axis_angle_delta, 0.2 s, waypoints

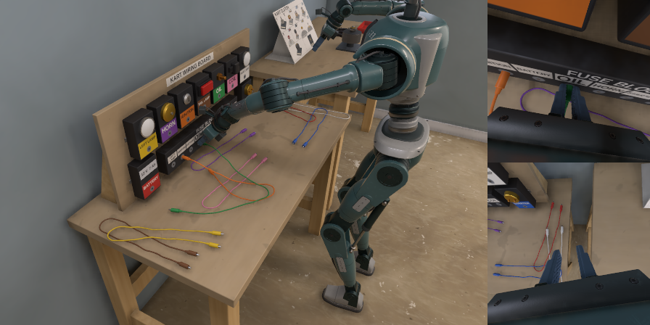R 435 -366 279, 49 13 -86, 25 -97 0, 28. L 648 302 73, 65 1 -76, 0 -100 -1, 11. Base. Camera -91 1324 882, 38 -71 -59, -88 -47 -1

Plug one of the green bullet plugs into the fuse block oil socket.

right position: 0.2 0.0 0.0; rotation: 0.10 0.30 0.95 0.6
left position: 0.8 0.0 0.1; rotation: 0.00 -1.00 -0.10 1.4; gripper: 0.0
base: 0.0 0.0 0.0
